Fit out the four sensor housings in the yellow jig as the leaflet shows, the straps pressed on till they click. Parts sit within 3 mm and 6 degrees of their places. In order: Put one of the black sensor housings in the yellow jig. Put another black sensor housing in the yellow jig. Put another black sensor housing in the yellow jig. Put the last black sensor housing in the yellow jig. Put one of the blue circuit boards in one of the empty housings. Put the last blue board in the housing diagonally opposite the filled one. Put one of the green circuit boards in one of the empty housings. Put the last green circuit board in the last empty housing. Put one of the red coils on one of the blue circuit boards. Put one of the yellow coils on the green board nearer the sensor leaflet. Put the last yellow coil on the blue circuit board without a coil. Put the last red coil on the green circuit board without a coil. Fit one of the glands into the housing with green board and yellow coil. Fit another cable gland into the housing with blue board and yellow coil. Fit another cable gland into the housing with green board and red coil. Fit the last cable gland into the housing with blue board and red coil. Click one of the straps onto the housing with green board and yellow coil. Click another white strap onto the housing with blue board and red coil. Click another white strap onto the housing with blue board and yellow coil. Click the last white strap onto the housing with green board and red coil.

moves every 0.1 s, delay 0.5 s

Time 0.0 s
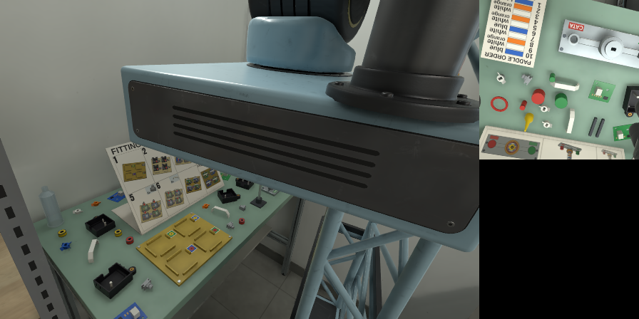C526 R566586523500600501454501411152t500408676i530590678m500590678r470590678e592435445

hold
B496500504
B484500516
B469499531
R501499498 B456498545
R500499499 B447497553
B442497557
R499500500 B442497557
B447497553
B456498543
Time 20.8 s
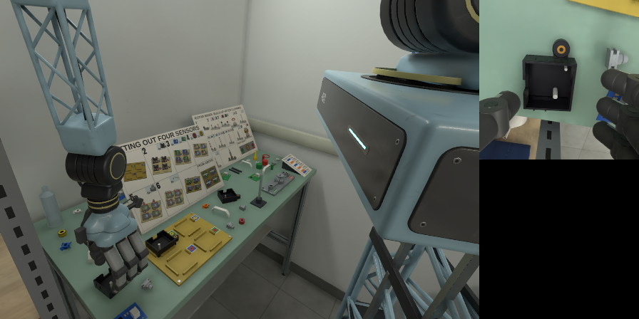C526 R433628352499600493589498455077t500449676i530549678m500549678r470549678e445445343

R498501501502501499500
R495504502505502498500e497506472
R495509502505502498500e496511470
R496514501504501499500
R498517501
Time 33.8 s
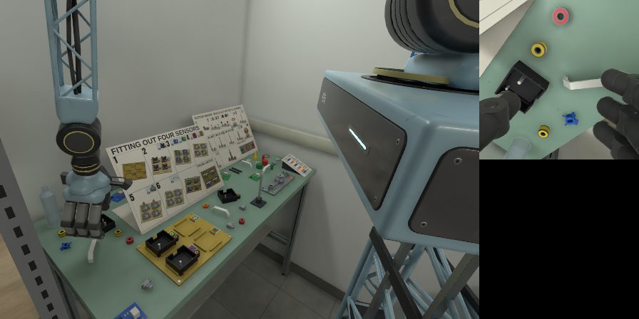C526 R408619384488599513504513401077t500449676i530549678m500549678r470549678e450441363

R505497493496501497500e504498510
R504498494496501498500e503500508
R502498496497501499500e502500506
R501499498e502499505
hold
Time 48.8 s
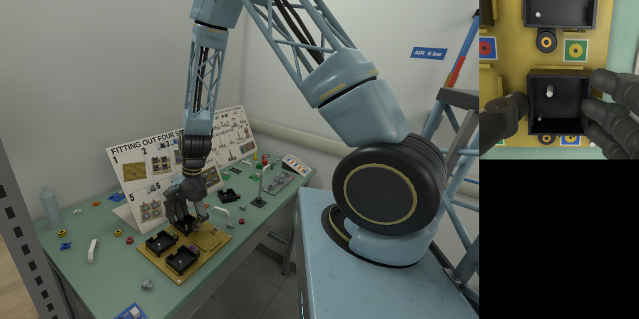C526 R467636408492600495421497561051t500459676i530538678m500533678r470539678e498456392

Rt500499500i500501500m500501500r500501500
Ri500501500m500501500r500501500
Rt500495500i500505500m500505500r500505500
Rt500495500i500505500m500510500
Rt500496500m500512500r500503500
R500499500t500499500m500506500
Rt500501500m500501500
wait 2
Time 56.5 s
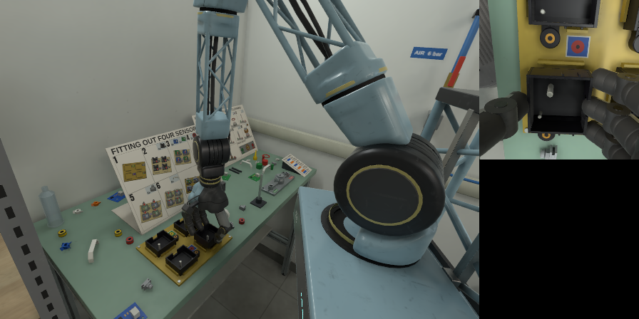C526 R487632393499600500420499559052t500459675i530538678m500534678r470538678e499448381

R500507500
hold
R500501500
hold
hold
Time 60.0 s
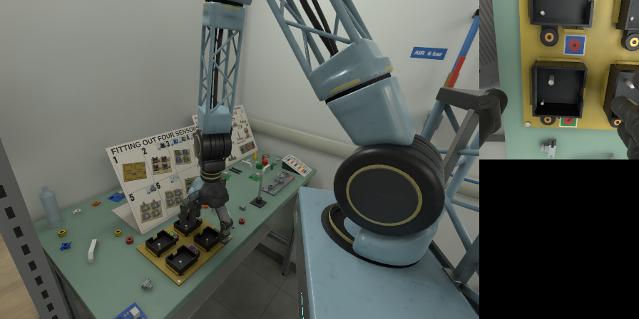C526 R487628394498600500419498559122t500427680i530592676m500572681r470589678e503445380

R496479498501495501500t500507500m500493500
R494464496501493501500t500510500m500491500
R493453495502491502500t500510500m500490500
R491448495502489502500t500510500m500490500e534467448
R490446495502488502500t500508499m500490499e539471450
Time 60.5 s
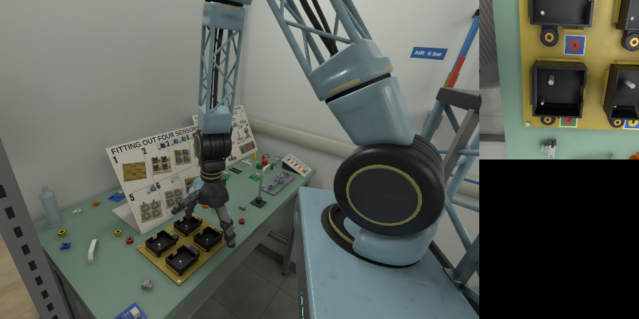C526 R487628394498600500420498559152t500408676i530624657m500590678r470624657e503445380

R486448497502487501500t500506499m500490499
R482450502502485501500t500506500m500490500
R477455507502483502500t500506500m500490500
R473461512503482502500t500508500m500489500
R469469515503482502500t500508500m500488500
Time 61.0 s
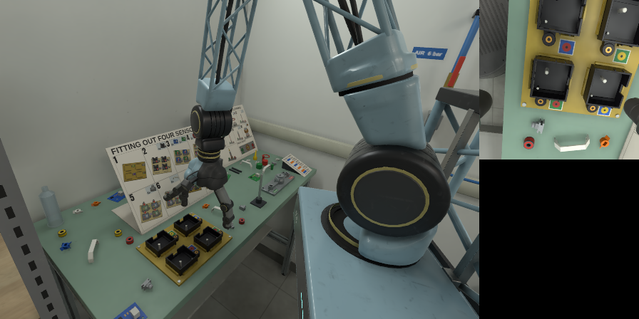C526 R483609392495600502412494547132t500421676i530621660m500576679r470624657e514432361

R467475517502482502500t500509500m500488500
R467479519502482502500t500509500m500488498
R467481520502481502500t500509500m500489493
R467482520502481503500t500509500m500489488
R466483520502482503500t500509500m500490485
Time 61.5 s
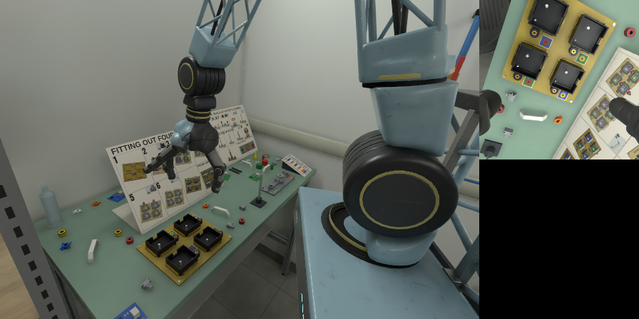C526 R473584394490599504403489520107t500430676i530621660m500560678r470624657e533422346

R467482521502482504500t500509500m500490489
R467482521502482504500t500509495m500490494
R467483521502482504500t500510490m500490498
R467485521501482503500t500511486m500494500
R467489521501482503500t500511486m500495500
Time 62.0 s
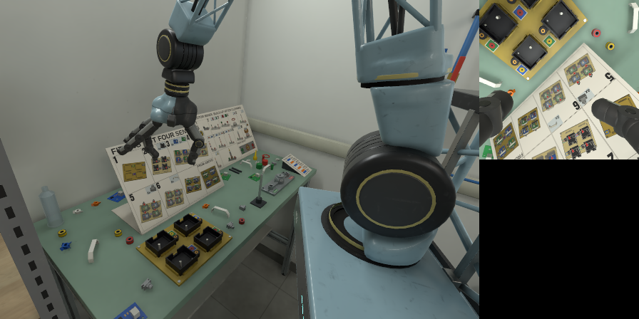C526 R456572404485599504402486486075t500442676i530621660m500541671r470624657e531423349

R467492521501482503500t500510490m500496500
R467497521501482502500t500508495m500497500
R467501521501482502500t500507499
R467506521501482501500t500506501
R468509521501482501500t500506501
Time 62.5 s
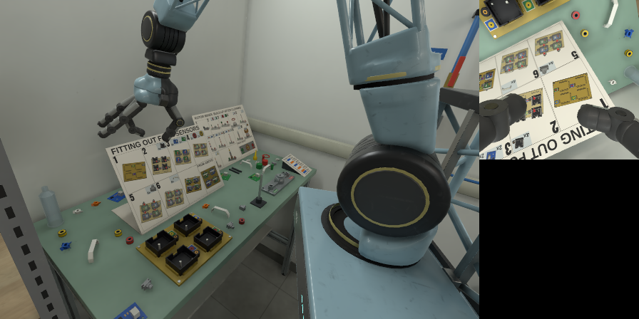C526 R439563416479598502413482453045t500458668i530621660m500526660r470624657e525426357

R468514522501482500500t500503500i500503497m500497499r500499501
R468517521502482500500t500505498i500500499m500491496r500495504
R468519521502482500500t500502500i500504497m500501500r500501500
R469520521502482500500m500503501
R468523522502482500500i500505496
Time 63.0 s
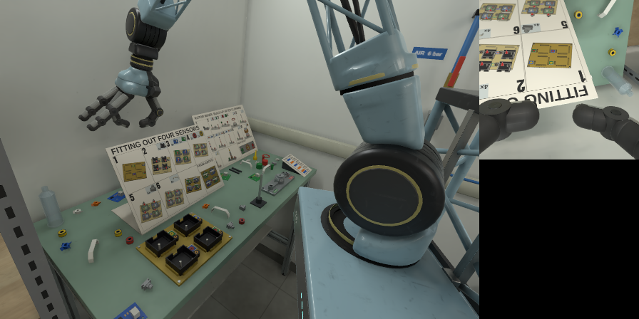C526 R421562427478597496434482427029t500471658i530621660m500522660r470624657e515434369

R467528522502482500500i500504496
R470532520502485500500i500502498
R476535516501489501500
R483536512501493501500e480531514
R489536509500496501500e484527511
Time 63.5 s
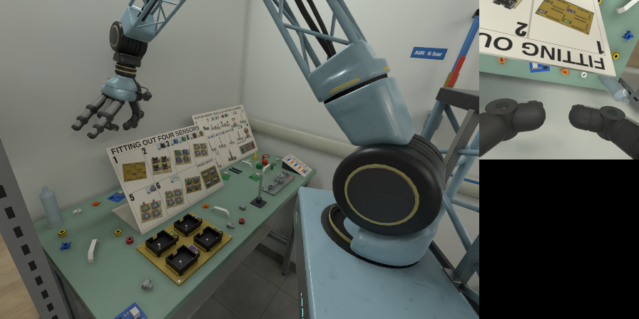C526 R405571439482598491462485409022t500475658i530621660m500520659r470624657e501449385

R493535505
R497535503499502501500
R500535501499503501500
R501534500499504501500
R501534500498504501500
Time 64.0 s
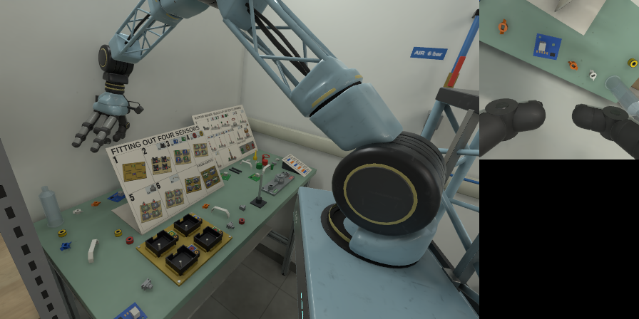C526 R392588449485598489486487402023t500475658i530624657m500522660r470625657e487469397

R502535500498504501500
R502538500498504501500
R501540499498505501500
R501539500498505501500
R502535500499504501500
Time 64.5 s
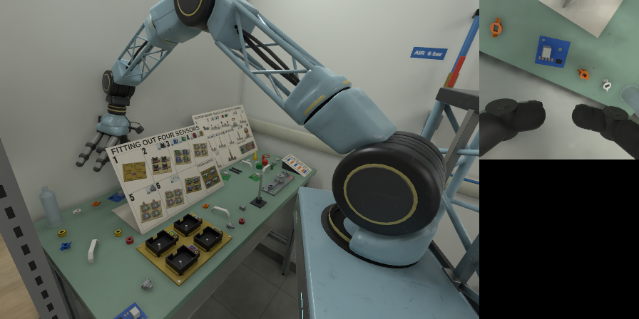C526 R390606451484598487484485402023t500475658i530624657m500522660r470625657e483480402

R502525500499503501500
R501511500
R500501501500500500500
R500499500
hold
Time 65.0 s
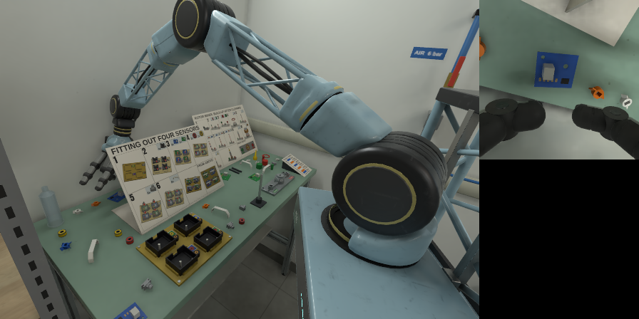C526 R390626450482597484476480405023t500475658i530624657m500522660r470625657e480492408

hold
R502507499500503500500
R503514498500505500500
R502519498500504500500
R500518500e495509499
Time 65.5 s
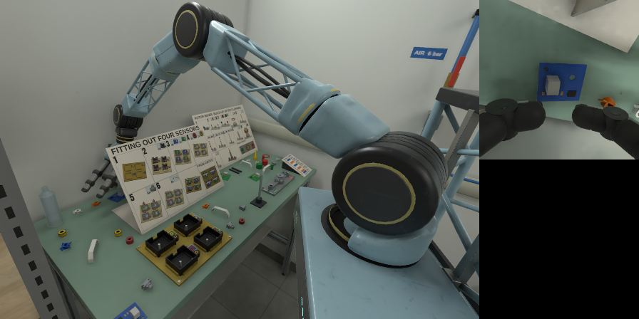C526 R391633451481597484474479406023t500475658i530624657m500522660r470625657e479496410

R501512500
hold
hold
R500499500
hold
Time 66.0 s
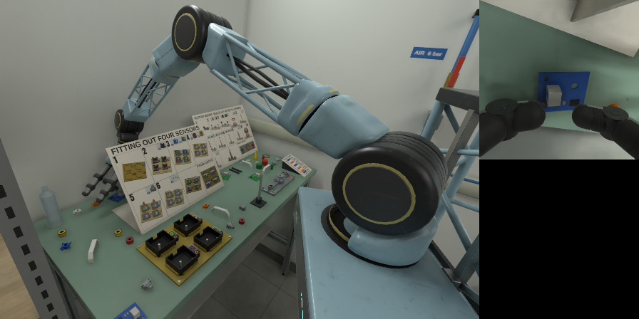C526 R391638450480597485470479407023t500475658i530624657m500522660r470625657e479498410

hold
R500499500
hold
hold
Rt500502500m500499500
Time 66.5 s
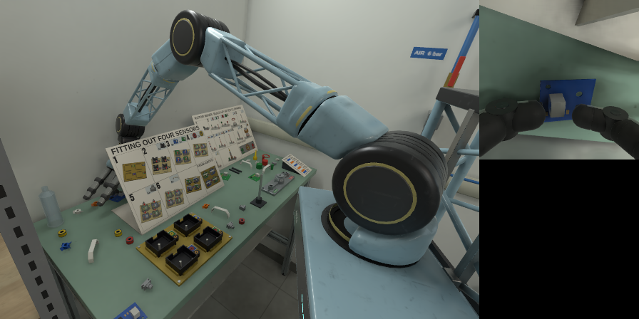C526 R391641450480597485469479407023t500475658i530624657m500522660r470625657e478499410

Rt500505500m500495500
Rt500505500
Rt500504500m500495500
Rt500504500m500495500
Rm500495500
Rt500503500m500495500
Rt500504500m500495500
Rt500501499m500499500
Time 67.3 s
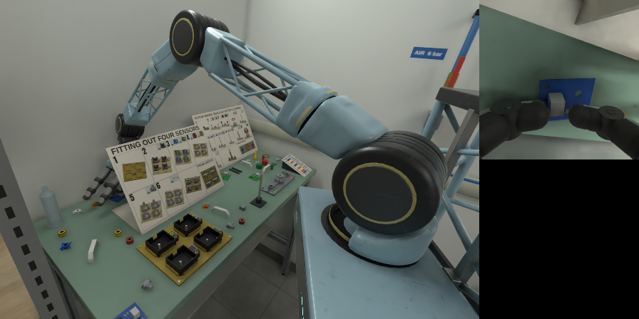C526 R391641450480597485470479407015t500479658i530624657m500518660r470625657e478499410

Ri500499501m500497498r500498501
Rt500502497i500494505m500494496r500494505
Rt500503498i500493506m500493496r500493506
R500497500t500505498i500492506m500493496r500492506
R500485500i500492506r500492506
R501471502500501500500i500492506r500492506
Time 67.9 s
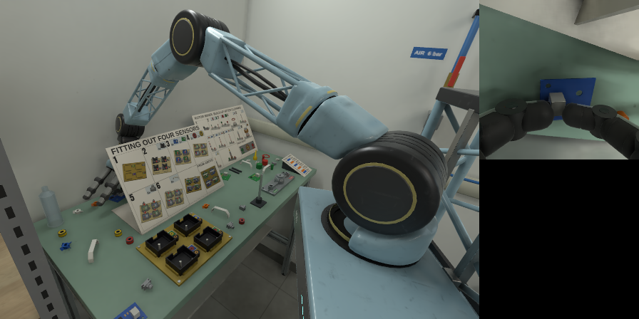C526 R391641450480597485470479407007t500483658i530624657m500513661r470625657e478499410

R503459507500502498500i500492505r500492505
R506455511499503497500i500492505r500492505
R506456512498504497500i500492505r500492505
R506460512498504497500i500492505r500492505
R505466511498503497500i500492504r500492504
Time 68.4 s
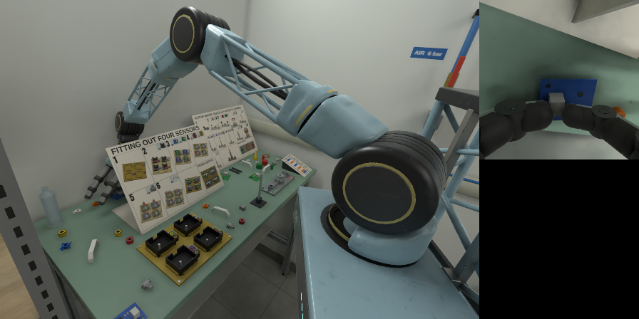C526 R391637450480597485469479407007t500482658i530614665m500512660r470614665e478498410

R504470509498502497500r500493504
R505471509498502497500
R506468509499503497500i500496502r500496502
R509466507499503498500e506485493
R512463505499504498500
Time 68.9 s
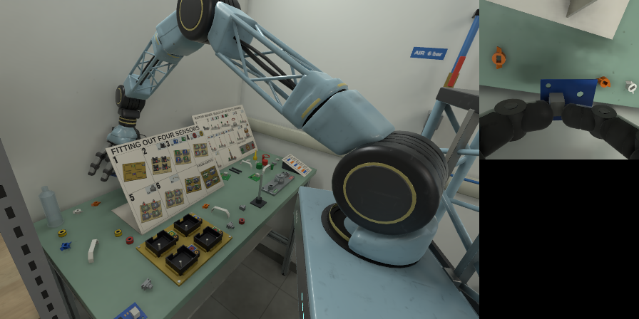C526 R394615456483597484463479410007t500482659i530602673m500512660r470602673e483486407

R518458502500504499500
R524455499500504500500
R528455495501504501500
R530459490502504501500
R534465485502503502500
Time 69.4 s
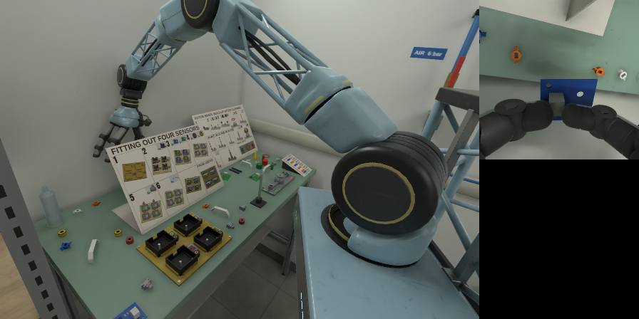C526 R398598460486598483458478412007t500482659i530595676m500512660r470595677e486480405

R537470480502502503500
R540479474502502503500
R541489468501501503500
R539504464501500503500
R536515463500499503500
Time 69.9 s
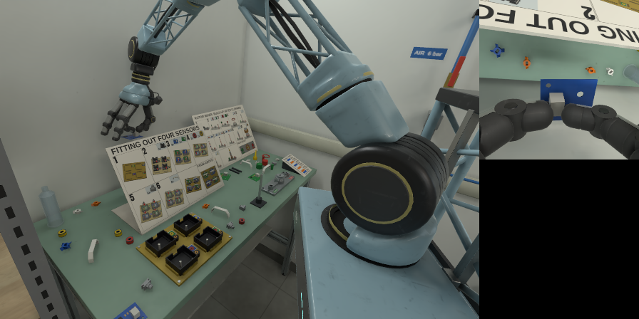C526 R411576457483598486451480415007t500482659i530594677m500512660r470594677e498460397

R533524462499498502500
R531527462499498502500
R530529464499498502500
R530530465499498502500
R529534469
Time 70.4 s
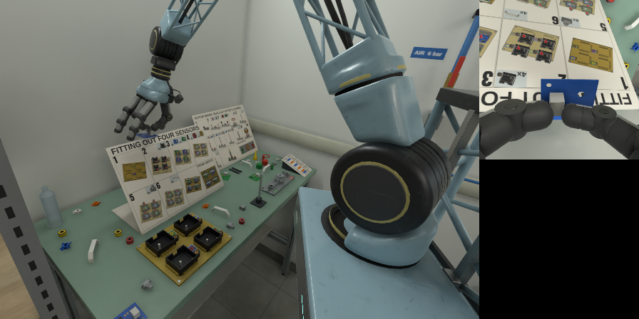C526 R431571441476597491451480415006t500482659i530594677m500512660r470594677e517440384

R528537472e501502506
R527541477500501500500e497507514
R526545482500502499500e496512522
R525548489500503498500e493518529
R523549493500504498500e490523533
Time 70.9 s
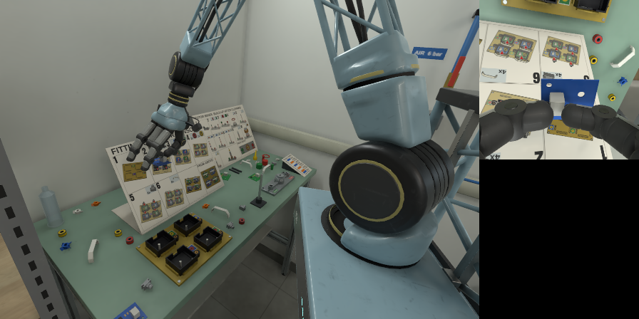C526 R447586421473596489454477414006t500483659i530594677m500512660r470594677e526434380

R522549495500505498500e490526537
R521548496500505498500
R518541498500504498500
R513530497500503498500
R507516498
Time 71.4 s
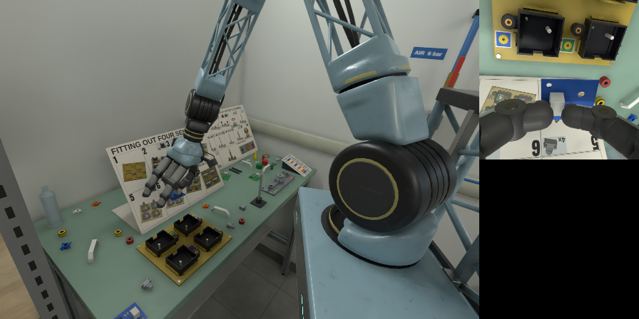C526 R460609411474596490451478416006t500483659i530594677m500512660r470594677e525439389

hold
hold
hold
R500500500502500498500
R500500500504501497500
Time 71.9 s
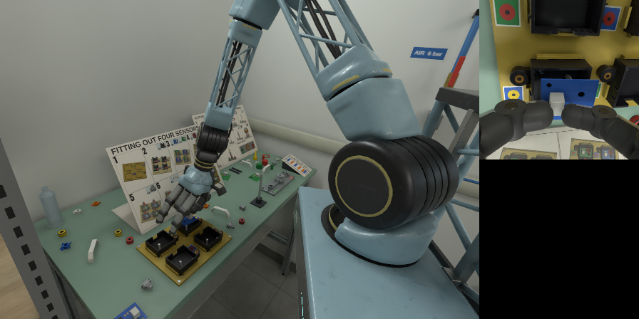C526 R469631409476597491445479419006t500483659i530594677m500512660r470594677e521453407

R499500499505501497500
R500500500506501497500
R500500501505501496500
R500500500505501496500
hold
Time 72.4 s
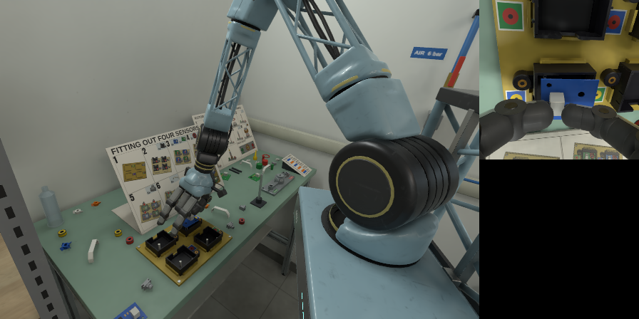C526 R470631410478597493444482419006t500483659i530594677m500512660r470594677e520454407

hold
hold
hold
R499499499
hold
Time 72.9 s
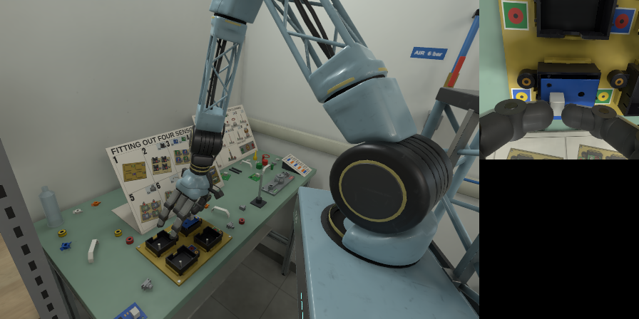C526 R470631410484599502442492419006t500483659i530594677m500512660r470594677e509451397

R500500500
R500502499501501500500
R499505499
R499508499
R500508500
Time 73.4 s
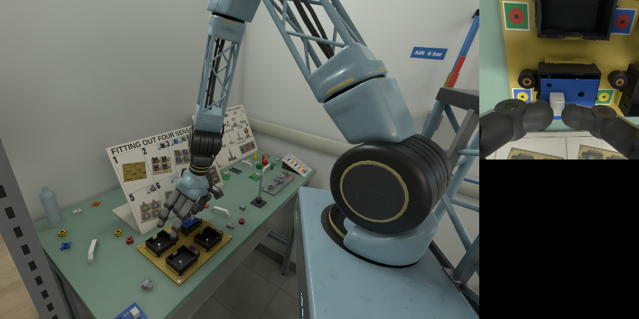C526 R470631410484599502442492419006t500483659i530594677m500512660r470594677e508451395

hold
hold
hold
R500495500
R500490500
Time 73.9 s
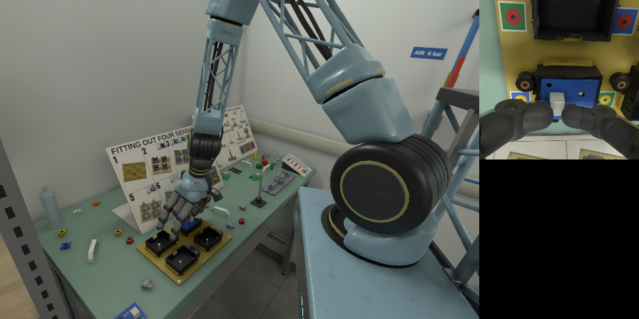C526 R469633410484599503441493420006t500482659i530595677m500512660r470594677e506453396

R500491500
hold
hold
hold
hold
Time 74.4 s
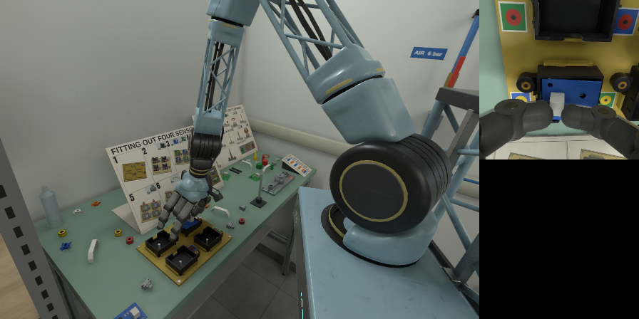C526 R470632410484599503441493420006t500482659i530595676m500512659r470594677e507453397

Rt500505496m500494498
hold
R501500500
hold
hold
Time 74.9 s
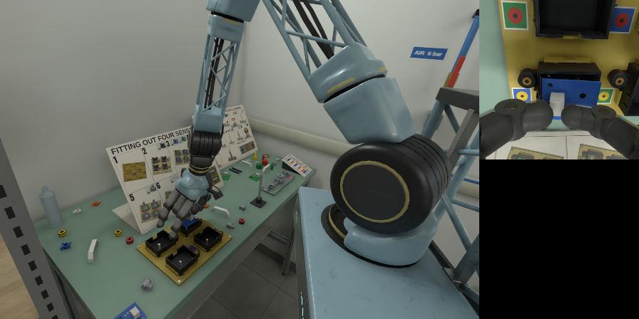C526 R470631410484599503441493420006t500482659i530595677m500512659r470594677e507451394

hold
R500500500498499501500
R500500501497499503500
R501500501496498505500t500504498m500492495
R501500501496498505500
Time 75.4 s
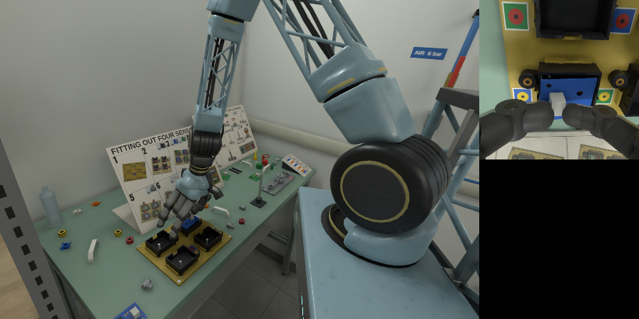C526 R470631410484599503441493420006t500483657i530595677m500513661r470594677e507451394

R501500501496499505500
R500500500496499504500
R500500500497499503500
hold
R500500500
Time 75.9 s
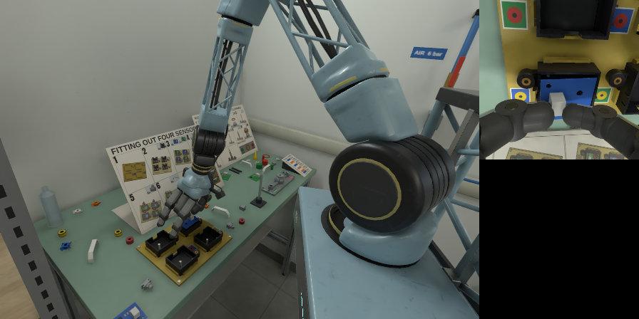C526 R470631410480598499443487419006t500483657i530595677m500513661r470594677e513452401

hold
hold
R501499499501500499500
R502497498503501498500
R501499498
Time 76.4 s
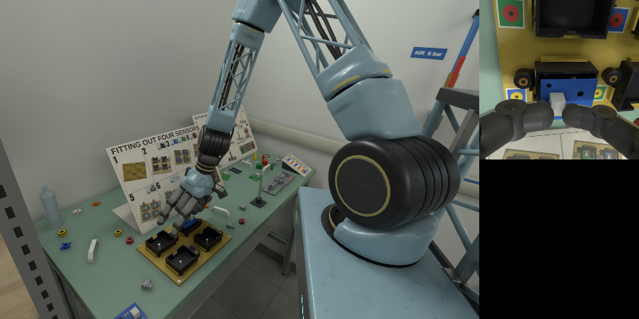C526 R470631410475597494445481419006t500483658i530595677m500513661r470594677e523454409

R500502499501500499500
R500505501
R500507500
R500508500
R500508500
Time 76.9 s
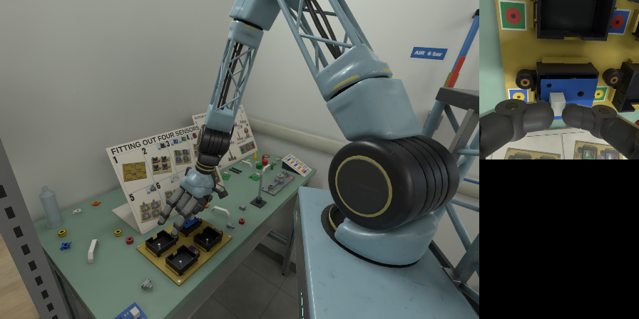C526 R470630409476597497444484419006t500483658i530595677m500513661r470594677e521453407

R500505500
hold
hold
R501497499
R501493499
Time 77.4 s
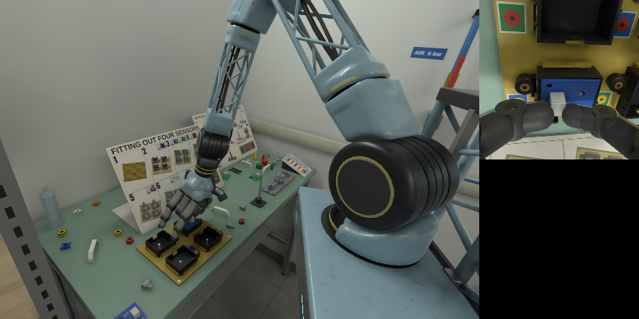C526 R470633410477597497444484419007t500483658i530595677m500513661r470594677e519455408

R500490499
R500491500
R500494500
hold
hold
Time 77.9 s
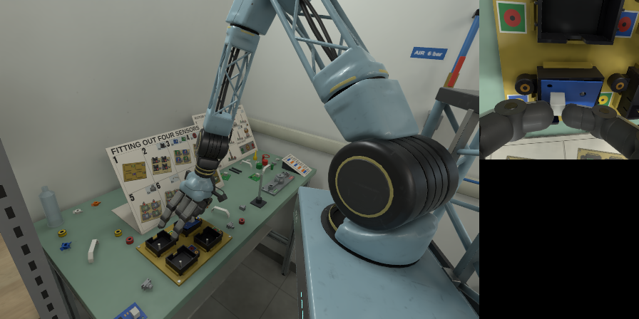C526 R470633410477597497444484419007t500483658i530595677m500513660r470594677e519456409

hold
R500500500502500501500
R500500500505500503500
R501500499506501504500
R501500499505501504500e514505513
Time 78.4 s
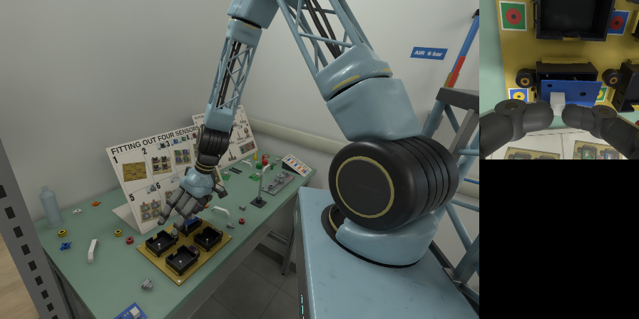C526 R470630409477597497444484419007t500483658i530595677m500512660r470594677e520452406

R500501499505500504500
R501501499505500504500
R501500499505501504500
R500500499506501504500
R500500499506501504500
R500500499505501504500e507509512
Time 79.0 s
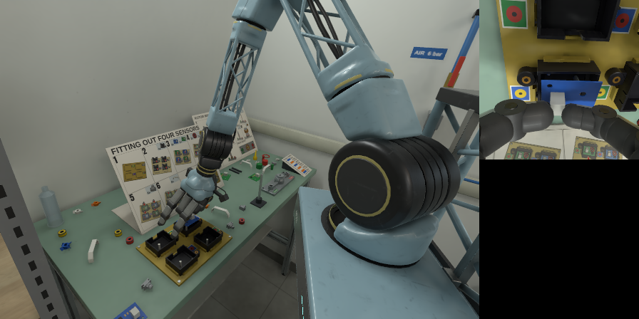C526 R470630410473596504444488418007t500483658i530595677m500512660r470594677e524453409

R501500499505501504500
R501501499505500503500
R499500499503500502500
hold
R501500500
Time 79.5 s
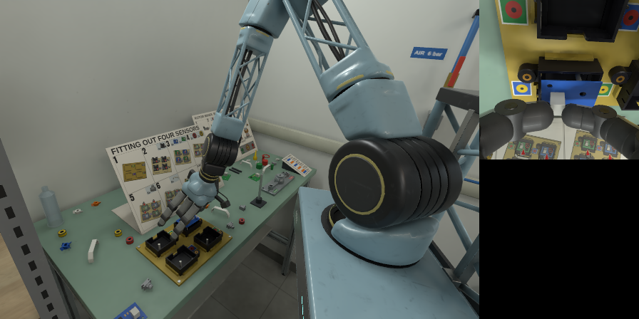C526 R470630409467593514444493418007t500483658i530595677m500512660r470594677e528457414

hold
hold
hold
R499501501
R498503502499500500500
